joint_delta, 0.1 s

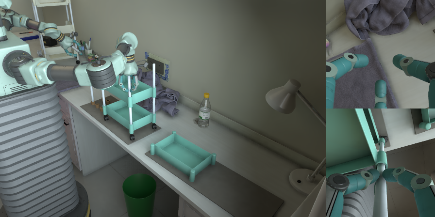R joints 102 65 -92 105 -122 118 -43, 451 -368 1092, 2 2 -100, -72 -70 -2, 7, tips 0 -11 145, 10 6 145, -11 6 145. L joints 115 67 -121 127 -146 70 -37, 527 336 1074, 67 0 -74, 0 -100 0, 40, tips 0 28 147, 24 -14 146, -25 -14 146. Torso joints 424. Base. Camera -237 -1381 1699, 58 64 -51, 75 -66 2

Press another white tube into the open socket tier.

R478503496500501480506511t500522486i473484478m528484478 L500496501498502501500501t500500500i501499500m499500500 B500500500
